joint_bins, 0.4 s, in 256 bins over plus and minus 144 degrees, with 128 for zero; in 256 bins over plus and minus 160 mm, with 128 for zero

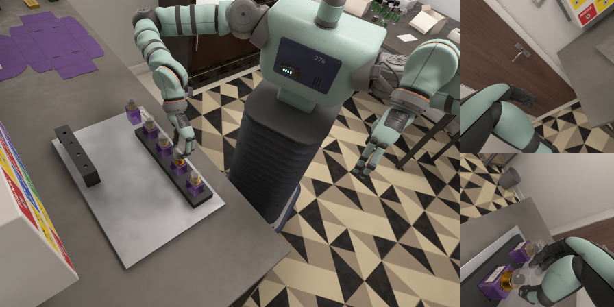R joints 51 72 -44 121 91 -62 1, 472 -191 128, 25 -9 -96, 35 94 0, 25, tips 13 19 104, 20 57 105, 5 56 105. L joints 99 90 -53 132 123 -106 101, 414 228 354, 0 0 -100, -100 0 0, 81, tips 13 10 103, 18 -89 104, 3 -90 105. Torso joints 228. Base. Camera 905 119 784, -60 -22 -77, -49 86 14

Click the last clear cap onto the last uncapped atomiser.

128 128 128 128 128 128 128 31 128 126 129 128 129 128 129 129 129 128 128 128 128 128 128 128 255 128 128 128 128 128 128 128 128 128 128 128 128 128
